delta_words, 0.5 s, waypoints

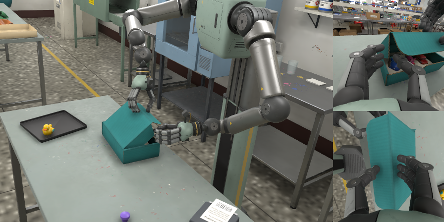R -60 633 1355, 5 90 -43, -87 -17 -46, 40, tips 0 -30 145, 23 28 146, 0 28 147, -23 29 147. L 16 689 1248, -98 11 -16, -16 -2 99, 20, tips 0 19 145, 23 -18 147, 0 -18 146, -23 -19 146. Base. Camera 805, 3 42 90, 100 -8 0

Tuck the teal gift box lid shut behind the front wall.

R down 1 near 1 tipaway 0 open 1t500500500i500500500m500500500r500499500 L right 10 up 10 near 50 tipnear 4 cw 17 tipright 16 open 1t500500500i500500500m500500500r500500500 B500500500
